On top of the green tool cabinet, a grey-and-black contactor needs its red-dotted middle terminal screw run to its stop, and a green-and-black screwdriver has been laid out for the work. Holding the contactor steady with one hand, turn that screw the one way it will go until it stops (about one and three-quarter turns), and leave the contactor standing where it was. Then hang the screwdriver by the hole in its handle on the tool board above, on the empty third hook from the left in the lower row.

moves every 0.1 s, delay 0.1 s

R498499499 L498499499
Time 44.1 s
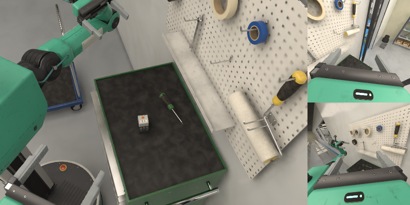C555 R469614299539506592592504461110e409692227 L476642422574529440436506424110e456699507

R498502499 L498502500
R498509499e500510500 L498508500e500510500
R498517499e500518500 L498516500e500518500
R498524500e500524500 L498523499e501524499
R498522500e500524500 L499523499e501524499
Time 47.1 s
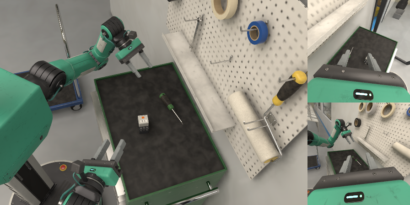C555 R482680343533515593585452477046e420738244 L502716439561564453429518432056e439759499

R508538535494497488500 L495555514511502508500e463513500
R508538535495497488500 L492554514510502508500e466515496
R508538535495496488500 L489554513510503508500e464510498
R507538535494496488500 L489552513511503508500e461496506
R506538536494497488500 L491549514511503508500e468490509
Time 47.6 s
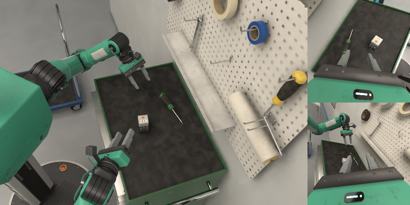C555 R488701362530518593573433489046e424749255 L500745447549580465423520440056e418766500

R507538535495497488500 L501540514510503508500
R508538535495496488500 L514530512508502508500
R509538535495496488500 L525522510507502506500
R508538535495496488500 L531517509506502505500
R506536534495496489500 L532513509504501503500
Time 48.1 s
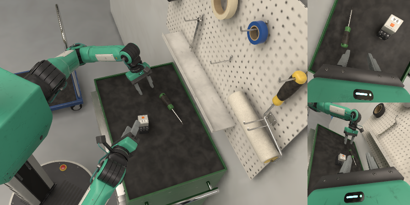C555 R494722381528522593557418502046e427757267 L507764453536590477418519447056e413759505

R506533532495496489500 L531511508502500501500
R504527525496497491500 L525509506501500500500
R502518517498498494500 L517505504
R500509508499499497500 L508501501
L502499500
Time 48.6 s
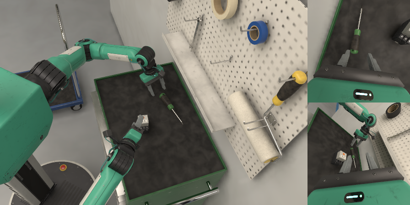C555 R498736395526524593544411511046e429761278 L521770456534592479417519448056e424752508

hold
hold
R499499500
hold
L498498499
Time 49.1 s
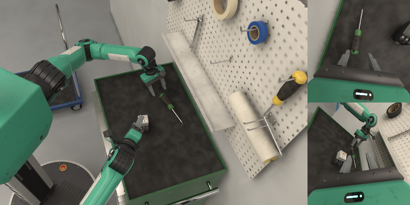C555 R498737395526525593544411511046e429761279 L521770456534592479417519448056e425752508

R497498499 L497497498
hold
hold
hold
L504504499
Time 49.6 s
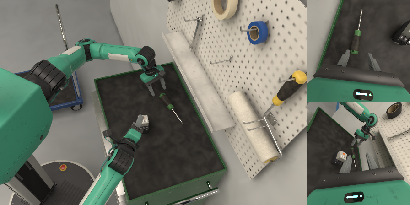C555 R498736395526525593544411511046e429761278 L521769456534592479417519448056e425752508

L509510497
L514516496500501500500
L516520495
L514521495
L509519496
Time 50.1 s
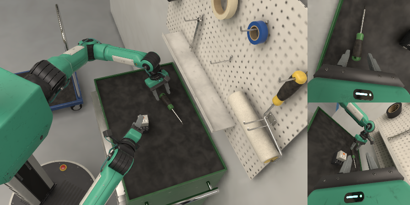C555 R498737395526525593544411511046e429761278 L527777454533592479416519449056e428751507

L505515496
L502510497
L500504498
L499501499
hold
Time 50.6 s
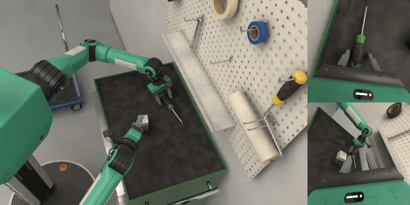C555 R498736395526525593544411511046e429761278 L530784453534592479416519449056e430751507

hold
L499498500500500500460
L499498500500500500460
L498498499500500499460
L498499499500500499490
L498499499500500500490
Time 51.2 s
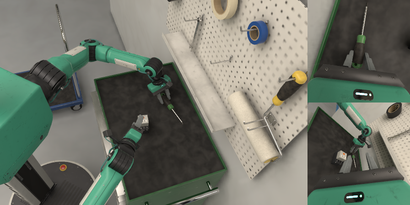C555 R498737395526525593544411511046e429761278 L530784453534592479416519449034e430752507

L499499500500500500490
hold
hold
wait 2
L496493498
L493485497
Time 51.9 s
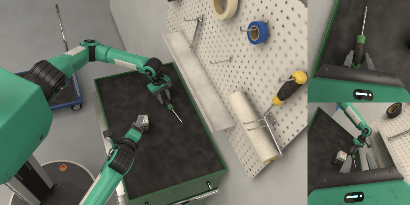C555 R498736395526525593544411511046e429761278 L530784453534592479416519448034e430752507

L486475493
L479468490
L471466485
L465468481499498502500
L461470480499493505500
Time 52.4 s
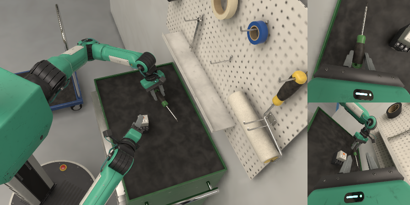C555 R498736395526525593544411511046e429761278 L519770448534592479417519448034e428751507

R499499501 L460470479499488507500
R500500505 L460470479499483510500
R501502510 L462470478498478513500e521467510
R503504519 L467469475499475514500e531452512
R505506527 L471466471500475514500e540446508
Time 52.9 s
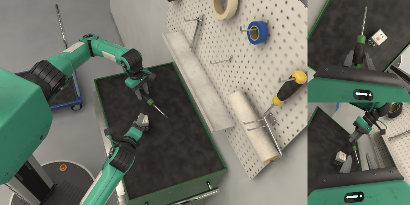C555 R499737398526525593543411511046e430761280 L499755438524596486433506426034e431745509

R507508532 L475464469501475513500e544437504
R508508533500501499500 L476464468502474512500e542428501
R507508532 L476465469502475511500
R506506529 L476469473502478510500
R504504522 L480477480502484507500
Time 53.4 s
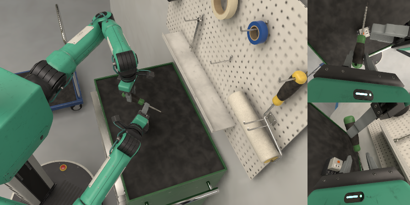C555 R504742415527525593543410511046e434760294 L486738424506600498472500404034e452711510

R501503514 L485485488501489504500
R500501506 L492492494
L497496497500498501500
hold
R498498499
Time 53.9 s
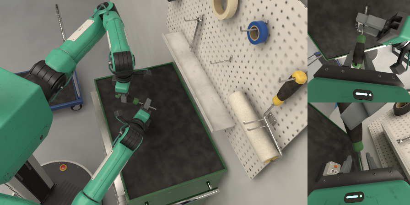C555 R505743421527525593543410511046e435760300 L481733420500600500486500401034e457696507

hold
hold
L498499500
R498498499
hold
hold
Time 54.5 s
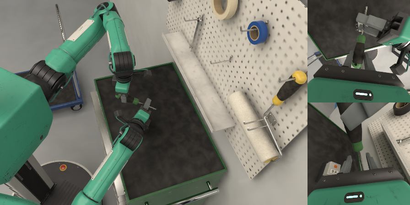C555 R505743421527525593543410511046e435759300 L481733420500600500486500401034e457696507

hold
R498499499500500500460
R498499500500500500460
R498499500500500500460
R498499499500500500477
hold
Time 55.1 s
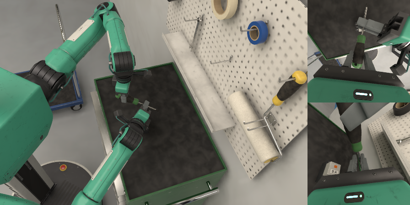C555 R505743421527525593543410511006e435759300 L481733420500600500486500401034e457696507

hold
hold
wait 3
L499498500500500499517
hold
hold
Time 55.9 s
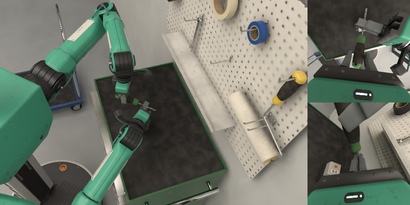C555 R505743420527525593543411511005e435759300 L481733420500600500485500401050e457696507

hold
R498498500500500502500 L499497499
R498499500501500507500 L500493498
R498499500501500514500e500500508 L503488498
R498499499502500521500 L506483498
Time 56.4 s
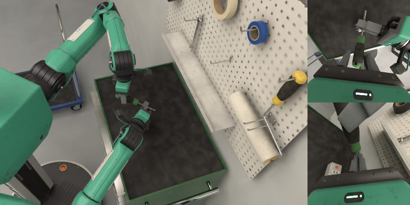C555 R505743421525526593549414510005e435759300 L482731420501600500486500401051e457695507

R497499500502500525500 L509481498
R497499499502500525500 L512482498
R497499499503500525500 L514483498
R498498499503500525500 L516484497
R497498500503500526500 L518485497500500500500
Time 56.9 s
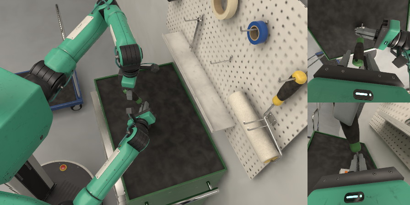C555 R505744421513528595582443506005e436758304 L489722419500600500486500401051e459687505

R497498500502500525500 L519487497
R497499500502500525500e505491502 L520490497
R497498499503500525500 L521492497
R498498498503500523500 L520494497
R498499500502500518500 L516495498
